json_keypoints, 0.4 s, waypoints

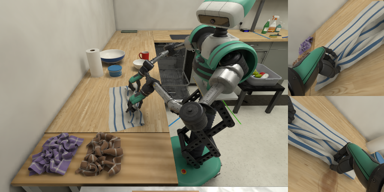R 490 -112 933, 0 0 -100, 100 10 0, 11, tips 17 24 126, 21 52 126, 4 49 125, -13 51 123, -28 90 109. L 470 98 930, 0 1 -100, -100 -10 0, 15, tips 16 -33 123, 20 -82 125, 4 -45 125, -12 -56 122, -28 -103 103. Base. Camera 397 856 1557, 2 -82 -57, -100 -2 -1
{"right": {"points": [490.5, -112.7, 1052.9, 474.9, -114.0, 932.9, 506.0, -110.9, 932.9], "thumb": [17.2, 24.3, 125.9], "index": [21.4, 52.1, 126.2], "middle": [4.2, 48.9, 124.7], "ring": [-13.3, 50.9, 122.8], "little": [-28.1, 90.4, 108.8]}, "left": {"points": [469.7, 97.5, 1050.1, 452.4, 96.4, 930.1, 487.5, 99.8, 930.2], "thumb": [16.0, -33.2, 122.6], "index": [20.4, -81.8, 125.3], "middle": [4.0, -45.2, 124.7], "ring": [-12.4, -56.3, 121.8], "little": [-28.3, -103.0, 103.0]}, "base": [0.0, 0.0, 0.000]}

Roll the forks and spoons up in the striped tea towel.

{"right": {"points": [491.6, -112.7, 1051.4, 479.1, -114.2, 931.7, 499.3, -112.2, 931.2], "thumb": [17.2, 49.2, 118.9], "index": [20.4, 41.1, 122.2], "middle": [4.2, 45.9, 123.7], "ring": [-13.0, 47.4, 121.8], "little": [-27.4, 90.4, 108.9]}, "left": {"points": [471.6, 98.0, 1051.8, 455.5, 96.5, 932.1, 483.8, 99.3, 931.6], "thumb": [16.1, -39.5, 120.1], "index": [20.4, -79.0, 125.3], "middle": [4.4, -42.9, 123.1], "ring": [-12.4, -56.4, 121.7], "little": [-28.2, -103.1, 103.0]}}
